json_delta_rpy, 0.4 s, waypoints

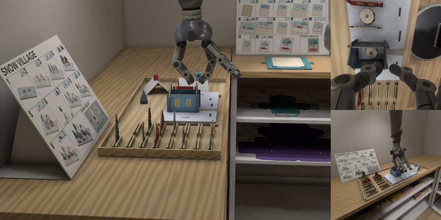R 544 -25 127, -6 1 -100, -100 6 7, 12, tips 0 -18 175, 30 118 163, 0 17 178, -30 122 160. Base. Camera 524 1552 531, 7 -95 -31, -100 -7 -2

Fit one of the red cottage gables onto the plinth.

{"arm": {"position": {"x": 20.2, "y": 56.9, "z": 30.8}, "rotation": {"roll": -0.1, "pitch": -1.3, "yaw": 0.0}, "thumb": {"thumb_x": 0.0, "thumb_y": -1.1, "thumb_z": 0.4}, "index": {"index_x": 0.0, "index_y": 3.6, "index_z": -3.5}, "middle": {"middle_x": 0.0, "middle_y": 0.1, "middle_z": -0.1}, "ring": {"ring_x": 0.0, "ring_y": 3.1, "ring_z": -3.0}}}
